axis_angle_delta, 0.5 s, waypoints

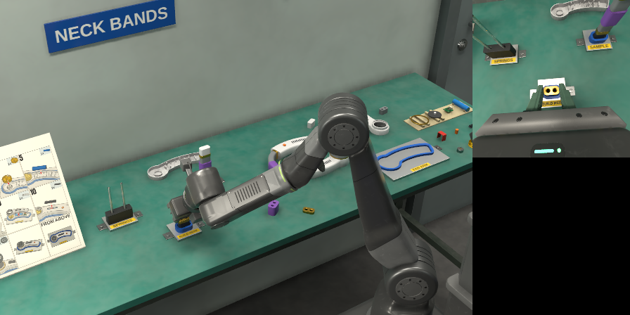R 510 359 851, 59 -1 -81, -1 -100 0, 31. Base. Camera -733 936 1974, 71 -42 -57, -51 -86 0

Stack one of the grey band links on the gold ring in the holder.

position: -0.2 -0.1 1.1; rotation: 0.07 0.03 1.00 0.5; gripper: 4.8
base: 0.0 0.0 0.0
